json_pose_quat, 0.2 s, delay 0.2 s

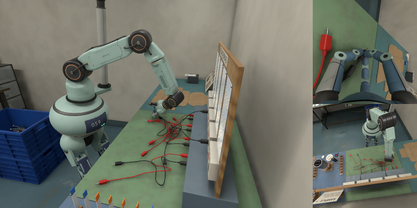R 252 316 34, -73 25 -63, -4 91 41, 6, tips 0 -13 146, 5 3 143, -12 8 147. Base. Camera 860 -543 556, -52 75 -40, 82 57 -1
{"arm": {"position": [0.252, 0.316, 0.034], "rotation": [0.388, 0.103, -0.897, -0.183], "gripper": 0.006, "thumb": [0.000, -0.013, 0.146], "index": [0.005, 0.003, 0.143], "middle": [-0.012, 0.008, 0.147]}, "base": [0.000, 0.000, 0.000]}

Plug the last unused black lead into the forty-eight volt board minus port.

{"arm": {"position": [0.268, 0.306, 0.045], "rotation": [0.376, 0.015, -0.898, -0.227], "gripper": 0.000, "thumb": [0.000, 0.003, 0.137], "index": [-0.007, -0.004, 0.135], "middle": [0.007, -0.010, 0.132]}}
